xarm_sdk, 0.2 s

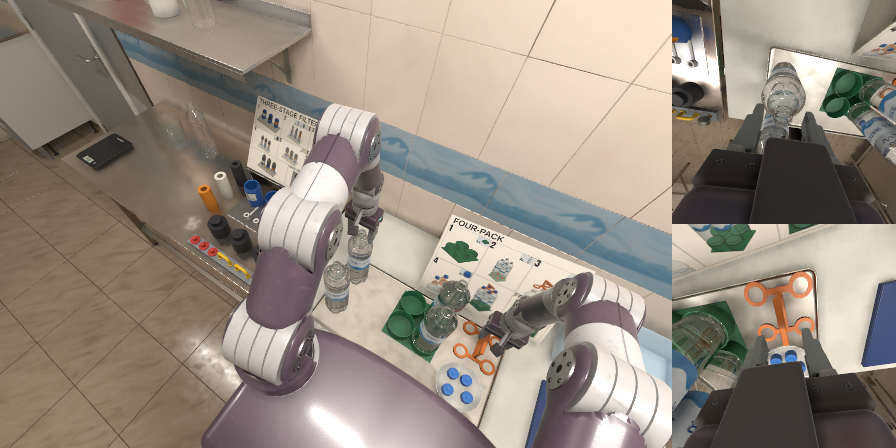R 474 -205 121, 0 0 -100, -2 -100 0, 50. L 481 259 300, 1 0 -100, -1 -100 0, 55. Base. Camera 6 40 1058, 49 32 -81, 55 -84 0
right.set_servo_cartesian([473.9, -205.2, 121.0, -179.9, 0.1, -1.4])
right.set_gripper_position(449)
left.set_servo_cartesian([480.9, 258.7, 299.6, -179.9, -0.5, -0.8])
left.set_gripper_position(501)
base.move(0.0, 0.0, 0.0)

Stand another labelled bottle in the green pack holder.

right.set_servo_cartesian([474.2, -205.3, 120.9, -179.8, 0.1, -1.4])
left.set_servo_cartesian([480.8, 259.3, 299.5, -180.0, -0.4, -0.8])
left.set_gripper_position(139)
